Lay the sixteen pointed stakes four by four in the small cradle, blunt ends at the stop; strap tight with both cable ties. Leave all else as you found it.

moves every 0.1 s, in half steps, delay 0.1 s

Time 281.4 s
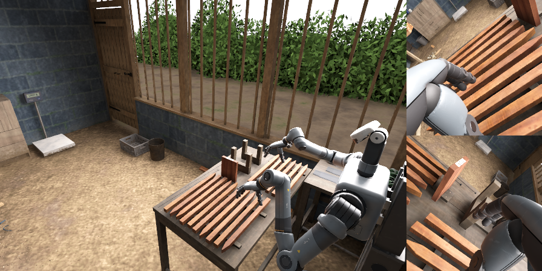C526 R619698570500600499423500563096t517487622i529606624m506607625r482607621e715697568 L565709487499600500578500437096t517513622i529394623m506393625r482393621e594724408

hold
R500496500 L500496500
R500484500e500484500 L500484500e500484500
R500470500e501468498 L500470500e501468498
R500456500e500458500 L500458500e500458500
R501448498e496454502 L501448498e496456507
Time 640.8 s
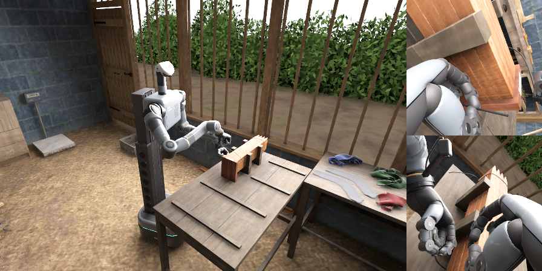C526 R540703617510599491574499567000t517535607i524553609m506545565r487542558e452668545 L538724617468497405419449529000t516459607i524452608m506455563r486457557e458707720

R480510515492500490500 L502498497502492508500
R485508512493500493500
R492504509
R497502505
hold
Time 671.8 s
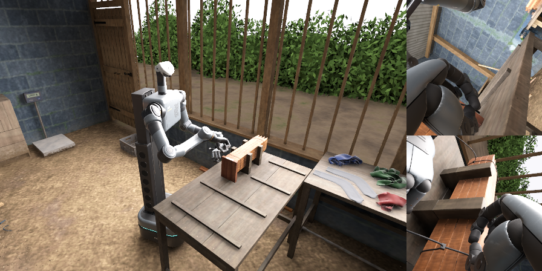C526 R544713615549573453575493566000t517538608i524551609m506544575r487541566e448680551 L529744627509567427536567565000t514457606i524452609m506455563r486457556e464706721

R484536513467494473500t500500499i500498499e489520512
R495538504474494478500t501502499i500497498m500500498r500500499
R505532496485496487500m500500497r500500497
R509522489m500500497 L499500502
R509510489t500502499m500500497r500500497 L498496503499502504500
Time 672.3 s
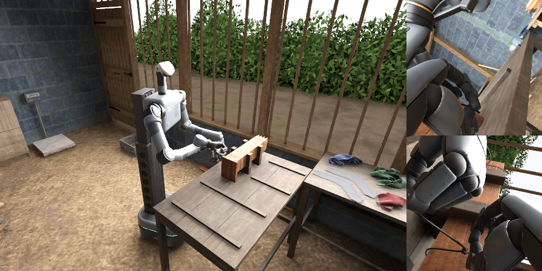C526 R543721616563550441571494571000t517539607i524550609m506544573r487541565e445685555 L529744627509567427536567565000t514457606i524452609m506455563r486457556e464706722

R507506493m500500497r500500498 L496492507499506512500
R505506496t501503498i500496498 L493490507498510521500
R508506496t501506497i499494496m500500498r500501498 L493488507498512525500
R509508494t501507497i499492496m500500497r500500497 L494488508498512528500t505494497
R508508491m500500497r500500497 L494488508499512531500
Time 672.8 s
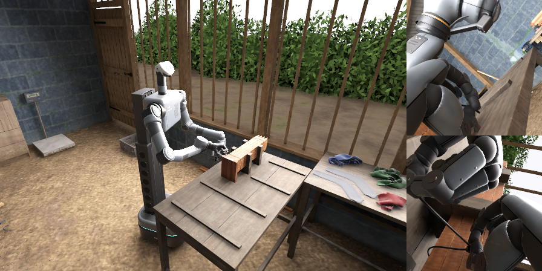C526 R545723614563550441571494571000t517540607i524549608m506544569r487541561e445685555 L527741628493567426529573562000t514457606i524452609m506455563r486457556e467706722

R508508491m500500497r500501497 L496488507498512532500
R511508491t502507497m500500497r500501498 L497490505496512531500
R512508489i499494496r500501498 L497490505496512531500
R511508488m500501498r500501498 L498490503498510532500
R511506488 L498490503499508531500
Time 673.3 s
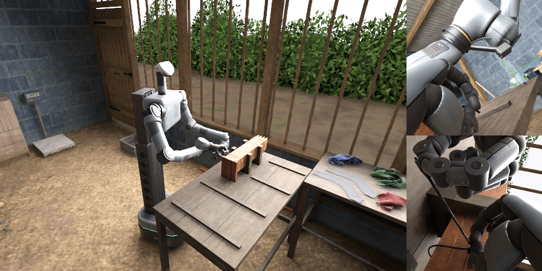C526 R547724613563550441571494571000t516540606i524549608m506544565r487542557e445685555 L526737630466558426513581558000t514457606i524452609m506455563r486457556e474704719

R511506488 L498490503498508528500
R509506489 L498492503499506523500
R509506489 L496494502499504516500
L496498502499502509500
hold
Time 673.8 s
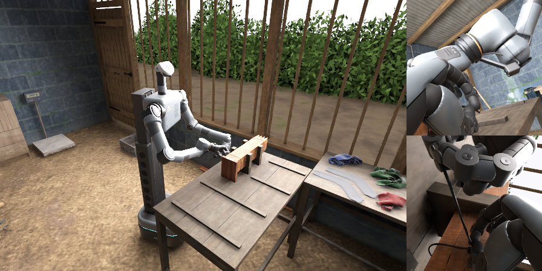C526 R548725612563550441571494571000t516541606i524548608m506545564r486543556e446685555 L525734630451549428499582557000t514457606i524452609m506455563r486457556e478704717

R506504492
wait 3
Rt502506498
Rt502504499i500496498
Rt502503499i500497498
Rt502503500i500497499r500500501
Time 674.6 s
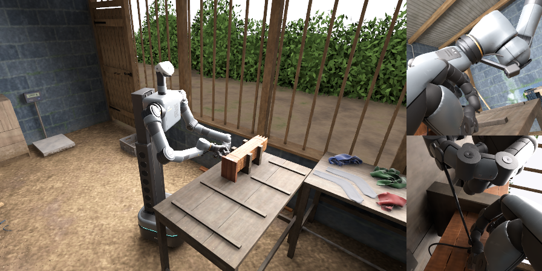C526 R548725612563550441571494571000t516540606i524549608m506545564r486543556e446685555 L525734630451549428499582557000t514457606i524452609m506455563r486457556e478704717

Rt502502500i500498499m500500501r500499502
Rm500500502
R500500500500500500500i500498499m500499503r500499503
Rt501502500m500499503
Rt501502500m500500503r500499502
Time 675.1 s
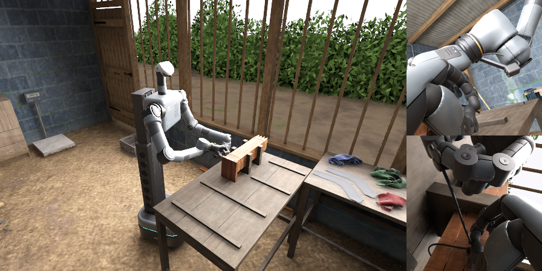C526 R548725612563550441570494571000t516540607i524549608m506544566r487542559e446685555 L525734630451549428499582557000t514457606i524452609m506455563r486457556e478704717

Rm500500502
R500500500r500500501
hold
hold
hold
